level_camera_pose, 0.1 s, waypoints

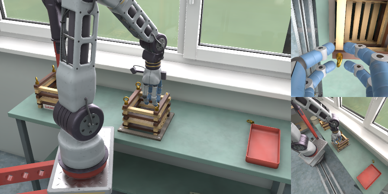R 27 694 1125, 0 100 1, 29 -1 96, 14, tips 19 -15 146, 18 15 146, -18 15 146, -18 -15 147. Base. Camera 1584, 0 52 86, 100 0 0
R507673531500600501529499596014t500500500i500500500m500500500r500500500 B500500500

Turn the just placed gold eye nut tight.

R507673528498600500455499589014r500501499
